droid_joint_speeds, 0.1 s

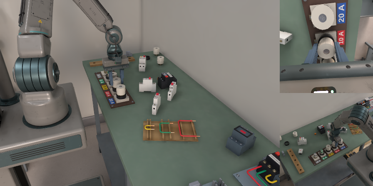R joints -77 34 -52 132 48 36 78, 367 196 864, 0 0 -100, -100 1 0, 39. Torso joints 503. Base. Camera 136 -729 1378, 30 80 -52, 94 -35 0

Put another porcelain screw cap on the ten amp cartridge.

[-0.04, 0.05, -0.05, -0.02, 0.01, 0.07, 0.27, 0.74, 0.000, 0.000, 0.000, 0.00]
